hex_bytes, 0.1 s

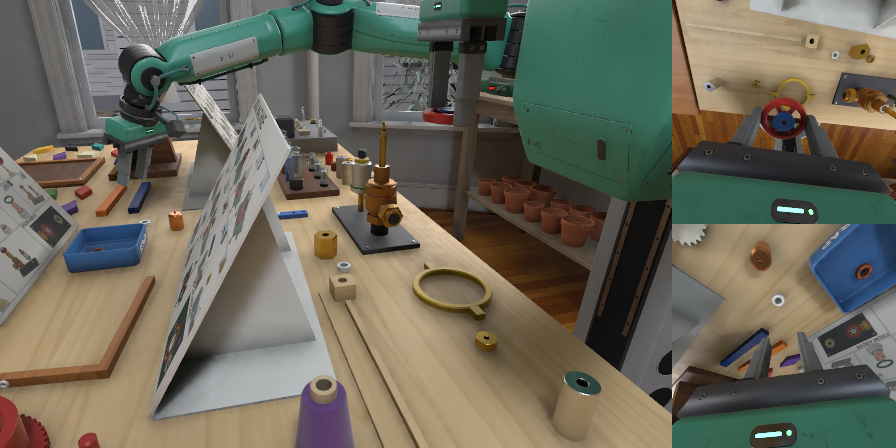R -397 238 793, -34 93 12, -33 0 -94, 36. L 130 73 496, 1 100 0, -20 0 98, 59. Base. Camera 344, 0 40 92, 100 0 0

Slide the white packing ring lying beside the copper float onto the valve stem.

8017FC80682280F844ACC8047FD8028008008008E3800800800
